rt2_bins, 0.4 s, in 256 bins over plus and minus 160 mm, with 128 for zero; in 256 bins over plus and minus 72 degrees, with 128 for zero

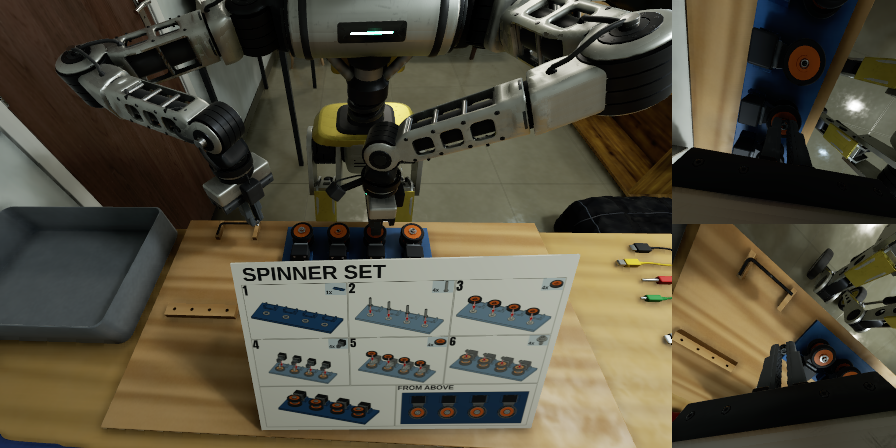R 314 -231 123, 0 1 -100, -79 61 0, 9. L 301 18 79, -1 -1 -100, -100 -7 1, 9. Base. Camera 701 -24 593, -62 -6 -78, -5 100 -4

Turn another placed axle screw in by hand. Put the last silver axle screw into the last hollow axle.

0 128 128 128 128 128 128 255 128 128 128 129 129 205 199 128 128 128
